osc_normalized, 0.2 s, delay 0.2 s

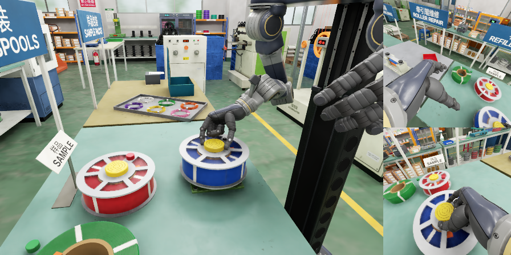R 371 -14 111, 51 51 -69, 71 -70 0, 37, tips 15 10 124, 14 80 125, 6 45 63, -10 42 56, -22 42 51. L 390 307 352, 39 -61 -69, -86 -50 -4, 96, tips 15 12 123, 21 -106 124, 4 -106 125, -13 -107 122, -28 -104 102. Base. Camera 658 481 428, -36 -83 -43, -92 40 0

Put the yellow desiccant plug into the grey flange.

[0.000, 0.000, 0.000, 0.000, 0.000, 0.000, 0.01, 0.000, -0.037, 0.000, 0.000, 0.053, 0.000, 0.000, -0.006, 0.019, 0.003, -0.003, 0.008, -0.002, -0.006, 0.007, 0.000, 0.000, 0.000, 0.000, 0.000, 0.000, -1.00, 0.000, 0.000, 0.000, 0.000, 0.000, 0.000, 0.000, 0.000, 0.000, 0.000, 0.000, 0.000, 0.000, 0.000, 0.000, 0.000, 0.000, 0.000]
